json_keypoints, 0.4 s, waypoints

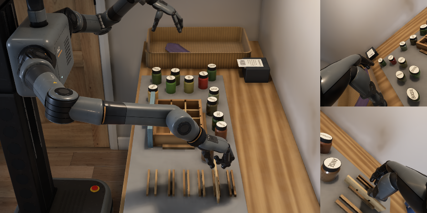R 712 -418 98, 11 2 -99, 98 14 11, 19, tips 17 29 124, 25 65 125, 6 64 124, -13 40 66. L 518 315 256, 0 0 -100, -100 0 0, 96, tips 17 13 122, 29 -106 123, 6 -107 125, -18 -107 121. Camera 599 -1515 1034, -5 84 -55, 100 5 -2
{"right": {"points": [699.0, -419.9, 217.3, 693.1, -420.5, 95.9, 731.2, -415.1, 100.2], "thumb": [16.5, 29.3, 123.9], "index": [25.1, 64.7, 125.1], "middle": [5.6, 64.4, 124.5], "ring": [-13.1, 40.5, 66.3]}, "left": {"points": [517.8, 315.4, 375.7, 459.8, 315.4, 255.7, 575.8, 315.4, 255.7], "thumb": [16.9, 12.6, 122.0], "index": [29.1, -106.0, 123.5], "middle": [5.6, -106.9, 124.6], "ring": [-18.0, -107.0, 121.0]}}

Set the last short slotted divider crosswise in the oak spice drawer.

{"right": {"points": [701.4, -425.0, 203.2, 695.4, -426.6, 81.8, 733.6, -422.4, 86.0], "thumb": [16.7, 29.1, 123.8], "index": [25.5, 65.2, 125.1], "ring": [-13.3, 40.6, 66.2]}, "left": {"points": [517.7, 315.2, 375.8, 459.7, 315.1, 255.8, 575.7, 315.2, 255.8]}}
